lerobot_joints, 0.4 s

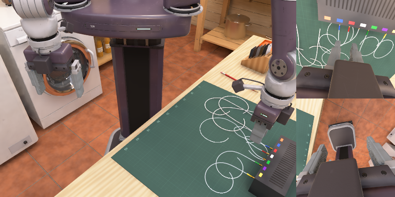R joints -12 10 43 93 0 35 12, 410 -112 196, 0 0 -100, 0 -100 0, 94. L joints 33 43 26 87 1 25 22, 406 412 83, -1 -1 -100, 82 -57 0, 25. Torso joints 817. Camera 874 172 582, -76 -9 -65, -11 99 -1
{"right_j1.pos": -12.2, "right_j2.pos": 9.8, "right_j3.pos": 42.8, "right_j4.pos": 92.9, "right_j5.pos": -0.1, "right_j6.pos": 34.7, "right_j7.pos": 12.2, "right_grip.pos": 100, "left_j1.pos": 33.0, "left_j2.pos": 42.8, "left_j3.pos": 25.9, "left_j4.pos": 86.9, "left_j5.pos": 0.7, "left_j6.pos": 25.0, "left_j7.pos": 21.6, "left_grip.pos": 26, "t1.pos": 816.7}

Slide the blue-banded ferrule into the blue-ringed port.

{"right_j1.pos": -12.3, "right_j2.pos": 9.8, "right_j3.pos": 42.7, "right_j4.pos": 92.8, "right_j5.pos": -0.1, "right_j6.pos": 34.7, "right_j7.pos": 12.3, "right_grip.pos": 100, "left_j1.pos": 25.2, "left_j2.pos": 35.3, "left_j3.pos": 26.6, "left_j4.pos": 92.8, "left_j5.pos": 0.1, "left_j6.pos": 24.6, "left_j7.pos": 29.9, "left_grip.pos": 100, "t1.pos": 816.6}
